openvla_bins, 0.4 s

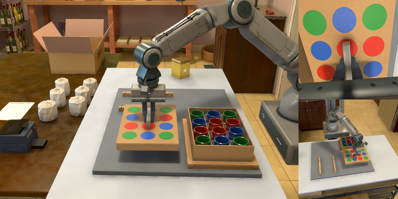R -1 65 1066, 2 90 43, -100 0 4, 12. Base. Camera 632, 0 -90 -43

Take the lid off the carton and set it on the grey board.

128 159 144 128 128 128 22 128 128 128
